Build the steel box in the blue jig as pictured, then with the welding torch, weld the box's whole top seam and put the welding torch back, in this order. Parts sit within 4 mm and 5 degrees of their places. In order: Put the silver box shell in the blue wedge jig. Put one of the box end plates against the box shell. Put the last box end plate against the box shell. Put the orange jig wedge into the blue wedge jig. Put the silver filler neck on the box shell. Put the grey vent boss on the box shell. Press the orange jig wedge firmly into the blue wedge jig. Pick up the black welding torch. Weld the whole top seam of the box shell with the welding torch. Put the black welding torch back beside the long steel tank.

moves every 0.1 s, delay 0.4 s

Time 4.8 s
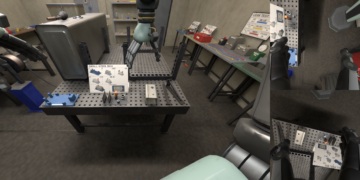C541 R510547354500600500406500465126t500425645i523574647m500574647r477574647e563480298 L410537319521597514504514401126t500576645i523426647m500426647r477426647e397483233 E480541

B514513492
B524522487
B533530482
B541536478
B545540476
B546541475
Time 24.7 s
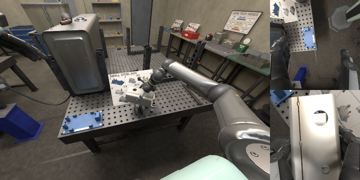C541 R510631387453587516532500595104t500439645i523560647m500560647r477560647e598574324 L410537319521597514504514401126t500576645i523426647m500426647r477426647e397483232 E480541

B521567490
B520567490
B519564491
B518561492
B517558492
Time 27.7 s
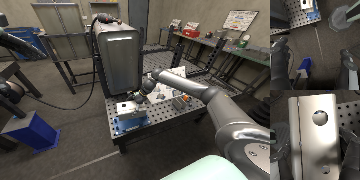C541 R492641360449585488473497596104t500439645i523560647m500560647r477560647e590578327 L410537319521597514504514401126t500576645i523426647m500426647r477426647e397483232 E480541

hold
hold
hold
hold
hold
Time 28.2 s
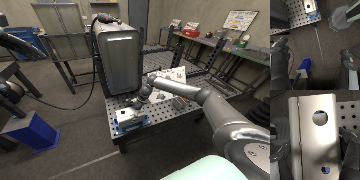C541 R491653356452586483466499594104t500439645i523560647m500560647r477560647e587581327 L410537319521597514503514401126t500576645i523426647m500426647r477426647e397483232 E480541

R500500499
R499506499
R500512498500501500500
R500514499
R501512499
R501507499
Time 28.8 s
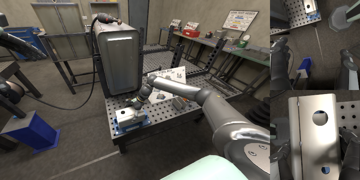C541 R490654357452586484466499594104t500439645i523560647m500560647r477560647e587581327 L410537319521597514504514401126t500576645i523426647m500426647r477426647e397483232 E480541

R501502499
hold
hold
hold
R500500498t500527501i500486501m500486501r500485501
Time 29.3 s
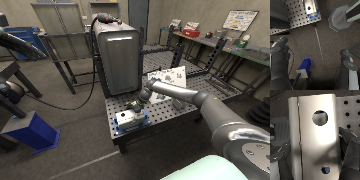C541 R490662357451586484467499594104t500439645i523560647m500560647r477560647e585585326 L410537319521597514504514401126t500576645i523426647m500426647r477426647e398483232 E480541

Rt500509502i500495501m500495501r500495501
Rt500499500i500501500m500501500r500501500
R500499499
hold
Rt500500501i500501500m500501500r500501500
Rt500498500i500503500m500503500r500503500
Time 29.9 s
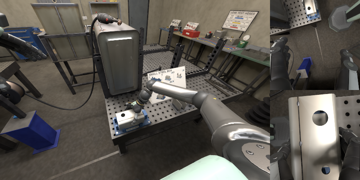C541 R490662357451586484467499594106t500438645i523561647m500561647r477561647e585585327 L410537319521597514504514401126t500576645i523426647m500426647r477426647e397483232 E480541

Rt500493500i500507500m500507500r500507500
Rt500490499i500509500m500509500r500509500
Rt500492500
Rt500496500
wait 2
L501501499
Rt500501500 L503504500500501500500
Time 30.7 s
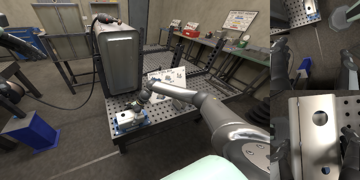C541 R490662357451586484467499594126t500427645i523572647m500572647r477572646e585585327 L410537319521597514504514401126t500576645i523426647m500426647r477426647e398483233 E480541

L505508502499502500500
L508513505498503499500
L512517507498504499500
L515522507498505499500e493512519
L517525507498506498500e491516521
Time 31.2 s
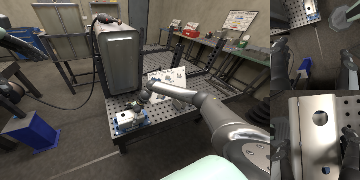C541 R490662357451586484467499594126t500426645i523572647m500572647r477572647e585585327 L410538319521597514503514401126t500576645i523426647m500426647r477426647e397484233 E480541

L520530508498507498500e491518523
L524533508498508497500e492520525
L527533507498508496500e491523526
L529535506498508495500e490526526
L532537505499508494500e490529526
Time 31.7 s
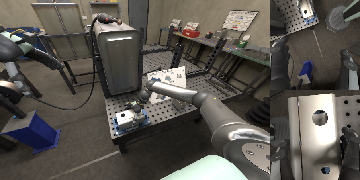C541 R490662357451586484467499594126t500427645i523572647m500572647r477572647e585585327 L418550324524597507493509401126t500576645i523426647m500426647r477426647e394488241 E480541

L534537504499508493500e490533526
L535535502500508492500e490536525
L537533500500507491500e490538523
L539532498501506490500e490541521
L540529497501505489500e491543519
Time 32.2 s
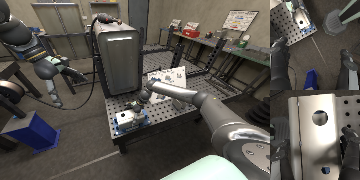C541 R490662357451586484467499594126t500427645i523572647m500572647r477572647e585585327 L434570328532595499479506403126t500576645i523426647m500426647r477426647e389501253 E480541

L538524497501504489500e492543516
L537521496502503488500e492546513
L535518495502501487500e492546509
L531514495502500487500e494545506
R500499498 L530511496502499487500e495547505
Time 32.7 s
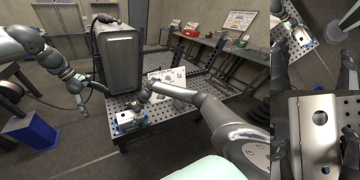C541 R490662357451586484467499594126t500427645i523572647m500572647r477572647e585585327 L453586328546589494469510406126t500576645i523426647m500426647r477426647e384522264 E480541

L526507497502497488500e497543501
L522505497501496488500e497541498
L519502498501496488500e498538496
L516501499501495489500e499536495
L512501499501495490500e499534493
